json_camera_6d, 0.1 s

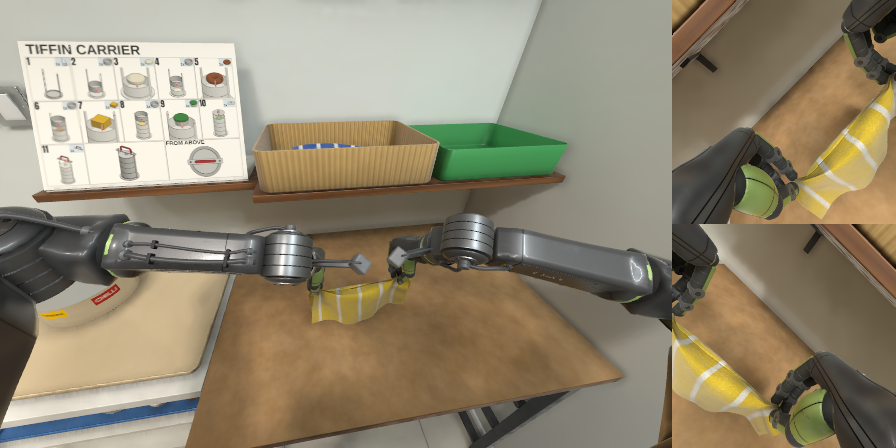R 145 120 526, -1 79 61, -31 -58 75, 0, tips 16 34 124, 23 51 124, 7 46 125, -10 43 56, -22 42 51. L -46 140 505, -1 80 60, -6 60 -80, 0, tips 18 -37 124, 23 -52 125, 3 -46 125, -10 -43 56, -22 -42 51. Base. Head -9 34. Camera 1317, 0 -82 -57
{"right": {"position": [0.145, 0.120, 0.526], "rotation": [-0.951, 0.180, -0.252, -0.310, -0.580, 0.754], "gripper": 0.000, "thumb": [0.016, 0.034, 0.124], "index": [0.023, 0.051, 0.124], "middle": [0.007, 0.046, 0.125], "ring": [-0.010, 0.043, 0.056], "little": [-0.022, 0.042, 0.051]}, "left": {"position": [-0.046, 0.140, 0.505], "rotation": [0.998, 0.039, -0.043, -0.058, 0.599, -0.798], "gripper": 0.000, "thumb": [0.018, -0.037, 0.124], "index": [0.023, -0.052, 0.125], "middle": [0.003, -0.046, 0.125], "ring": [-0.010, -0.043, 0.056], "little": [-0.022, -0.042, 0.051]}, "base": [0.000, 0.000, 0.000], "head": [-0.150, 0.601]}

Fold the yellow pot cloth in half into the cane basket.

{"right": {"position": [0.145, 0.112, 0.519], "rotation": [-0.952, 0.175, -0.253, -0.307, -0.592, 0.746], "gripper": 0.000, "thumb": [0.017, 0.050, 0.118], "index": [0.021, 0.045, 0.122], "middle": [0.005, 0.039, 0.121], "ring": [-0.010, 0.043, 0.056], "little": [-0.021, 0.041, 0.051]}, "left": {"position": [-0.046, 0.134, 0.498], "rotation": [0.999, 0.035, -0.036, -0.050, 0.605, -0.794], "gripper": 0.000, "thumb": [0.017, -0.053, 0.118], "index": [0.021, -0.043, 0.122], "middle": [0.005, -0.039, 0.121], "ring": [-0.010, -0.043, 0.056], "little": [-0.021, -0.041, 0.051]}, "base": [0.000, 0.000, 0.000], "head": [-0.150, 0.602]}
